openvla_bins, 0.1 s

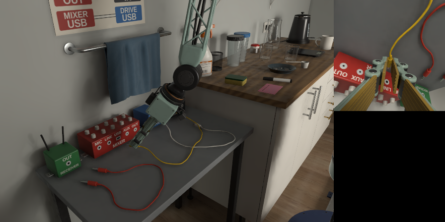R -118 116 982, -55 69 47, -24 41 -88, 10. Camera 584, -3 -90 -43

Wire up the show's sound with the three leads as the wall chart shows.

133 123 136 128 141 134 0
